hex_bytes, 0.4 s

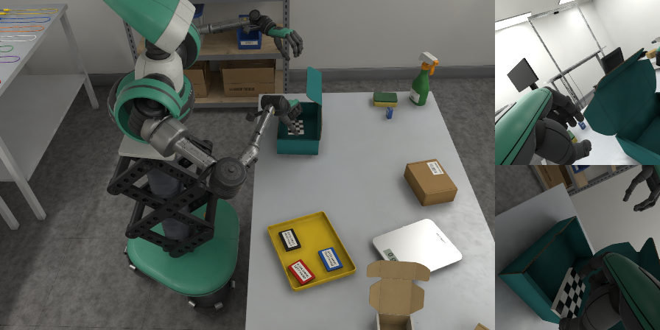R 113 1034 1263, 47 88 -2, 3 1 100, 43, tips 15 7 125, 15 87 125, 6 45 63, -10 42 56, -22 41 51. L 124 939 1589, 39 80 -46, -68 59 44, 28, tips 15 -25 125, 21 -68 125, 4 -68 126, -13 -69 121, -27 -71 109. Base. Camera 1917, -4 70 72, 100 6 0

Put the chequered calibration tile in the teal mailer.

7F1D558F484C80189AB42800800800800800800800800800800800800800800800800800800800800800B4A800800800800800800800800800800800800800800800800800800
